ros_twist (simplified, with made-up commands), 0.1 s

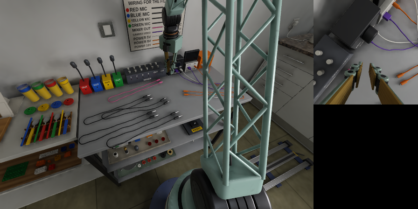R 766 -211 104, 5 -9 -99, -87 -50 0, 24. Base. Head -22 47. Camera 54 180 607, 63 -25 -74, -37 -93 0

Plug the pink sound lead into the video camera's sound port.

twist: {linear: {x: 0.015, y: 0.146, z: 0.000}, angular: {x: 0.01, y: -0.03, z: -0.67}}
gripper: {position: 0.024}
cmd_vel: {linear: {x: 0.000, y: 0.000}, angular: {z: 0.00}}
head: {pan: 0.00, tilt: 0.00}
